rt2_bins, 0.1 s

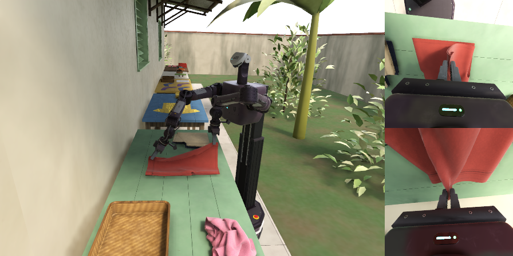R 694 -112 871, 49 -24 -84, 47 88 2, 7. L 326 74 976, 0 0 -100, 48 88 0, 7. Base. Camera 1248 1240 1625, -51 -79 -35, -85 53 3

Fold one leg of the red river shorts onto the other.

0 128 128 127 129 127 128 238 124 122 124 128 128 128 237 128 128 128
